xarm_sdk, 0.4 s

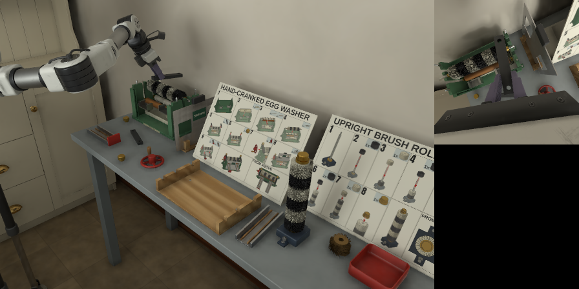R 801 122 1052, 44 14 -89, 26 -97 -2, 21. Base. Camera 572 -1267 1529, 27 83 -49, 95 -32 0
arm.set_servo_cartesian([801.1, 122.5, 1052.0, -178.5, -27.3, 14.4])
arm.set_gripper_position(165)
base.move(0.0, 0.0, 0.0)

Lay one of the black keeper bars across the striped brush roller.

arm.set_servo_cartesian([862.0, 129.6, 1005.6, -180.1, -32.7, 25.8])
arm.set_gripper_position(69)
base.move(0.1, -0.2, 0.0)
